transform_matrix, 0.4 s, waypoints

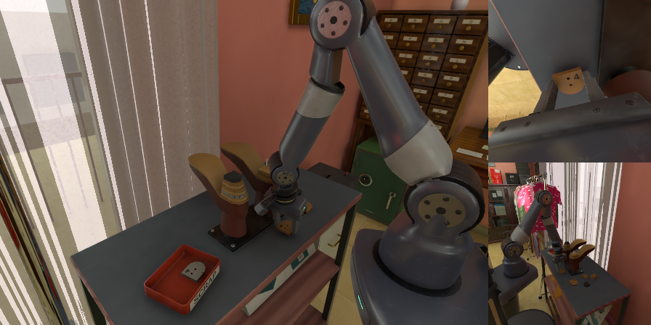R 328 -182 30, -11 -22 -97, 90 -44 0, 46. Camera 351 488 570, 14 -88 -45, -98 -17 3
matrix: 0.426 0.899 -0.107 0.328 0.871 -0.439 -0.220 -0.182 -0.245 0.001 -0.970 0.030; gripper: 0.046

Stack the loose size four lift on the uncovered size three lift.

matrix: 0.679 0.715 -0.165 0.337 0.692 -0.699 -0.178 -0.191 -0.243 0.006 -0.970 0.153; gripper: 0.036
